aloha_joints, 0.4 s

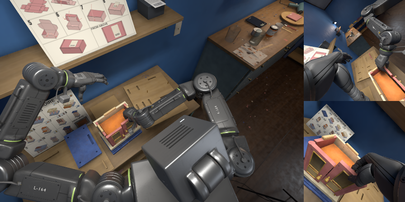R joints 97 7 -107 116 43 -66 91, 411 130 305, 8 7 -99, 83 55 10, 6, tips 13 29 104, 19 47 106, 5 46 106, -8 35 48, -17 32 45. L joints 116 71 -83 108 121 -77 -16, 438 241 563, 4 -8 -100, -50 86 -9, 81, tips 13 20 98, 17 -99 98, 3 -100 99, -11 -100 96, -24 -97 79. Torso joints 911. Base. Camera 45 106 1069, 51 -14 -85, -21 -98 4
[2.025, 1.245, -1.441, 1.886, 2.120, -1.343, -0.279, 1.00, 0.013, 0.020, 0.098, 0.017, -0.099, 0.098, 0.003, -0.100, 0.099, -0.011, -0.100, 0.096, -0.024, -0.097, 0.079, 1.686, 0.129, -1.867, 2.022, 0.753, -1.151, 1.595, 0.07, 0.013, 0.029, 0.104, 0.019, 0.047, 0.106, 0.005, 0.046, 0.106, -0.008, 0.035, 0.048, -0.017, 0.032, 0.045, 0.911, 0.000, 0.000, 0.000]

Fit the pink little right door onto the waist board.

[2.025, 1.245, -1.441, 1.886, 2.120, -1.343, -0.279, 1.00, 0.013, 0.020, 0.098, 0.017, -0.099, 0.098, 0.003, -0.100, 0.100, -0.011, -0.100, 0.097, -0.024, -0.097, 0.079, 1.660, 0.125, -1.884, 2.012, 0.719, -1.146, 1.604, 0.00, 0.016, 0.063, 0.086, 0.015, 0.028, 0.096, 0.003, 0.028, 0.094, -0.008, 0.035, 0.047, -0.017, 0.032, 0.045, 0.911, 0.000, 0.000, 0.000]
